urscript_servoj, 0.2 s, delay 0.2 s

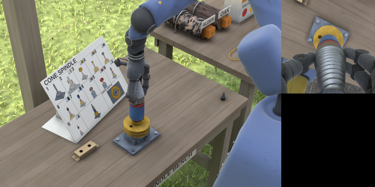R joints 131 25 -124 119 -61 26 -113, 651 -91 239, -1 -2 -100, 37 -93 1, 48, tips 0 -35 176, 15 37 178, -15 35 178. Torso joints 571. Base. Camera -255 856 1297, 53 -57 -62, -73 -69 1
servoj([2.2936, 0.4417, -2.1638, 2.0722, -1.0725, 0.4549, -1.9802])
rq_move(174)
set_thumb([0.000, -0.035, 0.176])
set_index([0.015, 0.037, 0.178])
set_middle([-0.015, 0.035, 0.178])
set_torso([0.571])
set_base([0.000, 0.000, 0.0000])

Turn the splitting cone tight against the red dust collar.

servoj([2.2459, 0.4681, -2.1038, 2.0569, -1.1306, 0.4521, -1.2579])
rq_move(199)
set_thumb([0.000, -0.011, 0.169])
set_index([0.015, 0.017, 0.173])
set_middle([-0.015, 0.018, 0.174])
set_torso([0.572])
set_base([0.000, 0.000, 0.0001])
